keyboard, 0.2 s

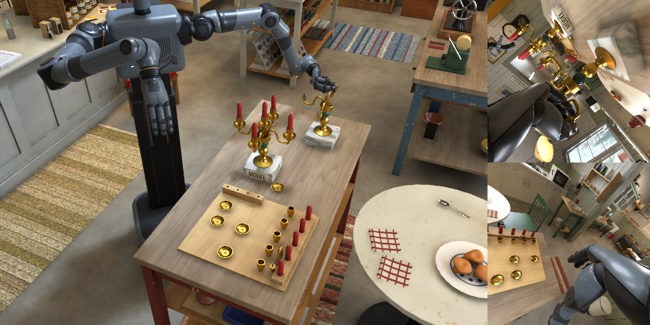R -256 781 1173, 0 100 0, 30 0 -95, 96, tips 17 -13 122, 29 106 123, 6 107 125, -18 107 121. L 407 987 1744, 82 3 -57, 57 -2 82, 9, tips 17 -34 123, 25 -62 124, 6 -58 124, -14 -43 56. Base. Camera 1205, 0 63 78, 100 0 0

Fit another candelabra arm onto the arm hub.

L> f2 w1 x9
